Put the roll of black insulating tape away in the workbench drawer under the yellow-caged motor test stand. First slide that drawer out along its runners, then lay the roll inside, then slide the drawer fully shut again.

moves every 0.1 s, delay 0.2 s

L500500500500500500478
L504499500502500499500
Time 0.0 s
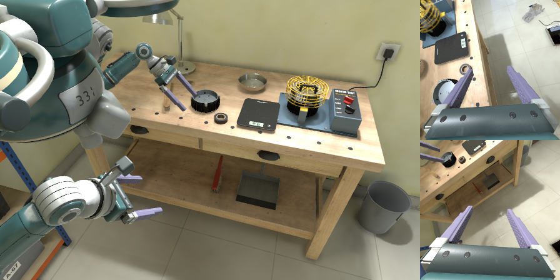C540 R467627352536572560560532426080e400603291 L483641470563576484460514409080e400616454

L511499500504500499500
L522498500509500497500
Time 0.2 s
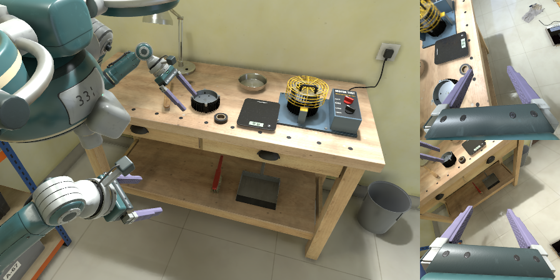C540 R467627352535572560560532426080e400603291 L483641470564576485460515409080e401617453

L533496500514499496500
L541494498517499495500
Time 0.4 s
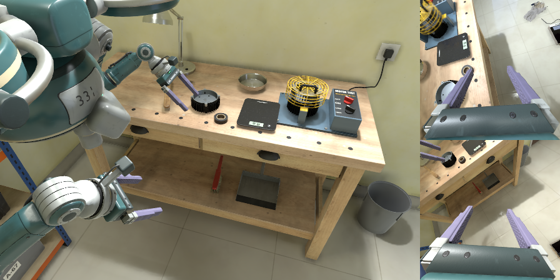C540 R467627352536572560560532426080e400603291 L487641471565575489461521410071e403617454

L543492498518499494500
L542490497519499494500
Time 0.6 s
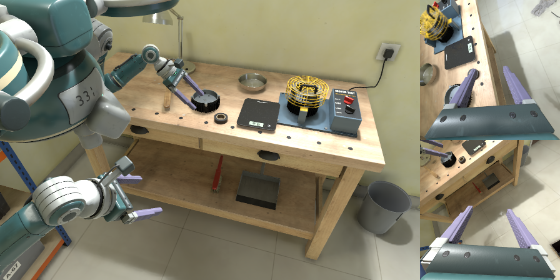C540 R467627352536572560560532426080e400603291 L495640470567574498462532413058e408619454

L540489496519498494500
L540487495519498494500
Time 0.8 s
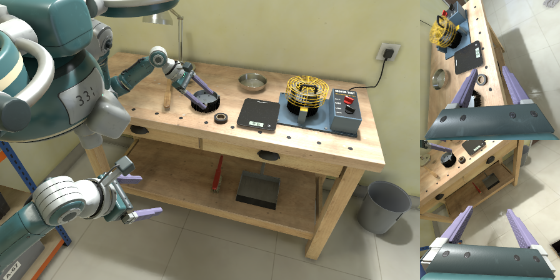C540 R467627352536572560560532426080e400603291 L502638470569572506464542417058e411620453

L538486495519498495500
L537484494519498495500e531502492
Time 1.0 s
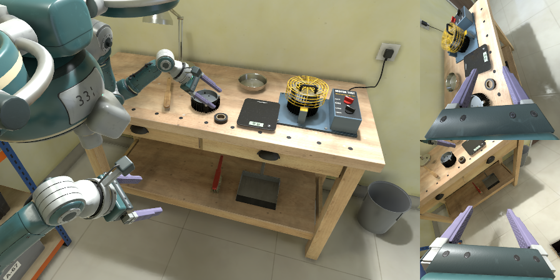C540 R467627352536572560560532426080e400603291 L510636469572568516467554423058e417622452

L536483493519497495500e531500491
L535482493519497496500
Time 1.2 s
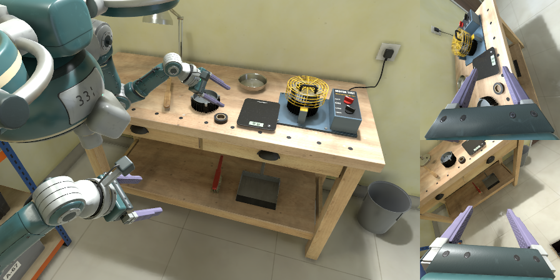C540 R467627352536572560560532426080e400603291 L518633468574563526469565430058e424623450

L535481492519497496500
L534480491519497496500
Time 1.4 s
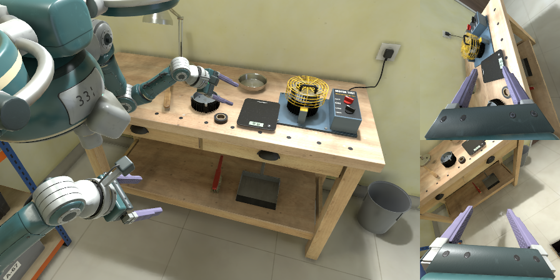C540 R467627352536572560560532426080e400603291 L525630467575556535473574439058e430623448

L532479490519497496500
L531478489519498496500e529492488
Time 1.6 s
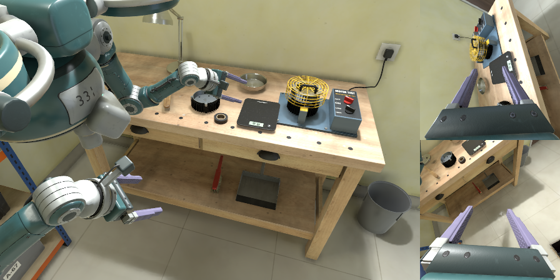C540 R467627352536572560560532426080e400603291 L532626466575549544476582449058e437622445

L530478489519498497500e528490490
L528479490518497497500e526489490
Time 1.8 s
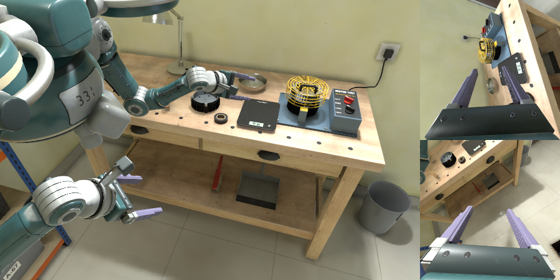C540 R467627352536572560560532426080e400603291 L539621464575541552479589460058e443621442

L524481491516498497500
L518486493512499498500
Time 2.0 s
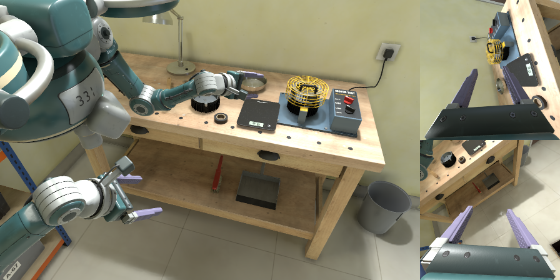C540 R467627352536572560560532426080e400603291 L545617462575532558481594472058e449619440

L511490495508499499500
L506495497
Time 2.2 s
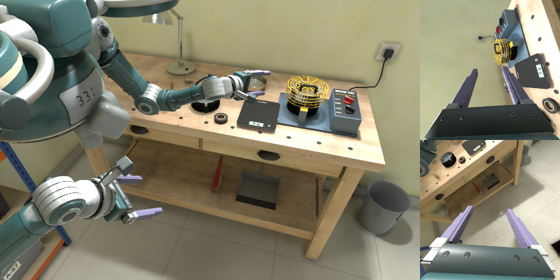C540 R467627352536572560560532426080e400603291 L550613460574525562483597482058e454617438

hold
hold
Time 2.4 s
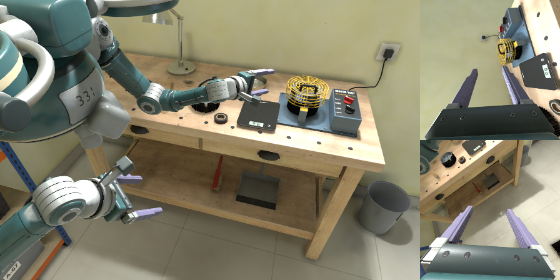C540 R467627352536572560560532426080e400603291 L552612459574521564484598486058e456616437

hold
L500500500
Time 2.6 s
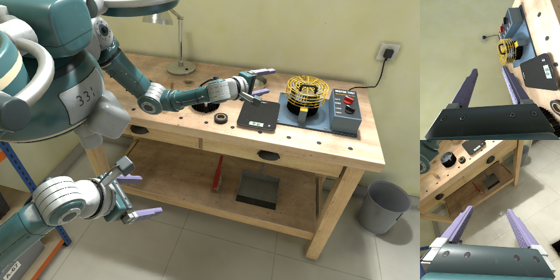C540 R467627352536572560560532426080e400603291 L552611459574521564484598486058e457615436

hold
R500501500 L500501500
R500503500 L500503500
R500507500e500507500 L500507500501500500500e499507501
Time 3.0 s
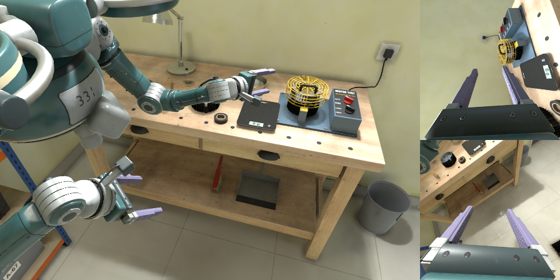C540 R467627352536572560560532426080e400603291 L552611459574521564484598486058e457615436

R500511500e501512500 L500511500e500512501
R500514500e501516500 L500514500e500517501
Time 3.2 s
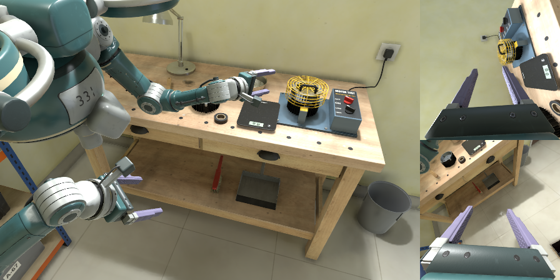C540 R467628352536572560560532426080e400603291 L552612459574521564484598486058e457615436

R500517500e500518500 L500516500e500518500
R500520500e500520500 L500520500e499521500
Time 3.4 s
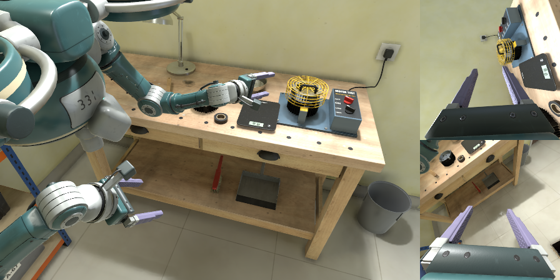C540 R467630352535572560560532426080e400605291 L552615459574521564484598487058e457618436

R500524500e499522500 L500524500e499522500
R500527500e498523501 L500527500e498523500
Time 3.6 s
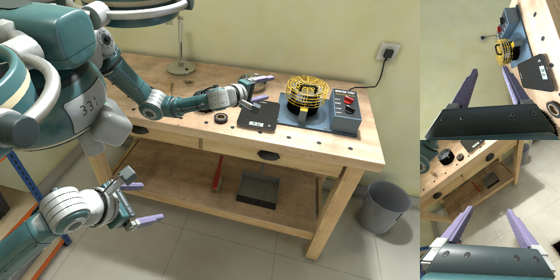C540 R467635352536572560560532426080e400611291 L552620459574521564484598487058e457623436

R500527500e498523501 L500527500e498523500
R500523500e499522500 L500524500e499522500
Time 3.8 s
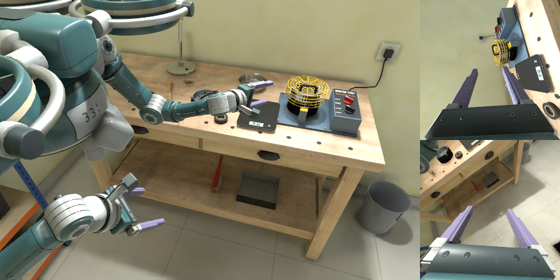C540 R467639352536572560560532426080e400613291 L552624459574521564484598487058e457626436

R500522500e500522500 L500522500e500522500
R500522500e500522500 L500522500e500522500
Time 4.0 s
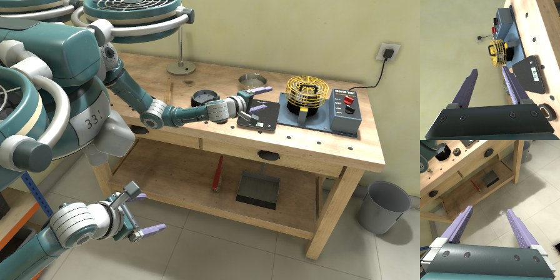C540 R467645352535572560560532426080e399618291 L552629459574521564484598487058e456630436

R500522500e500522500 L500522500e500522500
R500521500e500521500 L500521500e500522500
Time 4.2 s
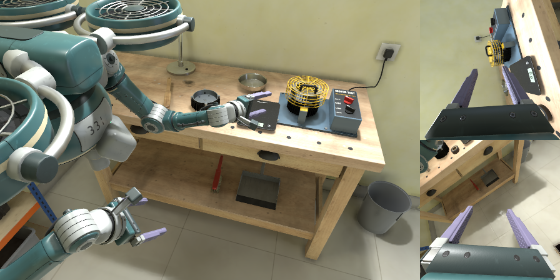C540 R467649352536572560560532426080e399622291 L552634459574521564484598487058e456635436

R500522500e500522500 L500521500e500522500
R500521500e500522500 L500521500e500522500
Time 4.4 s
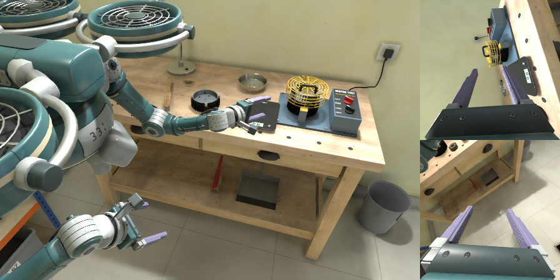C540 R467654352536572560560532426080e399627291 L552638459574521564484598487058e456639436

R500522500e500522500 L500522500e500522500
R500521500e500522500 L500522500e500522500
